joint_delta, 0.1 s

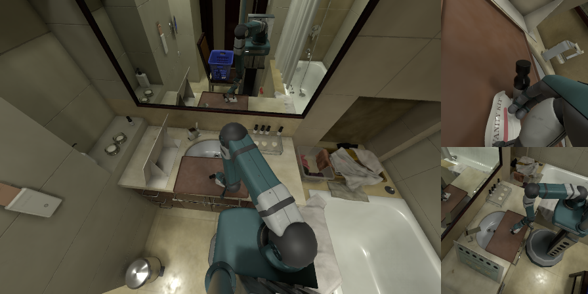R joints -33 74 121 -55 -19, 397 224 799, 17 -12 -98, 67 74 3, 47, tips 16 13 124, 21 74 125, 4 76 125. Torso joints 814. Base. Head 8 55. Camera 8 182 1755, 57 8 -82, 14 -99 0

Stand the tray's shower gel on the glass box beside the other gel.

R497526482482500501t500500501i500501500m500501499 T499 B500500500 E500500
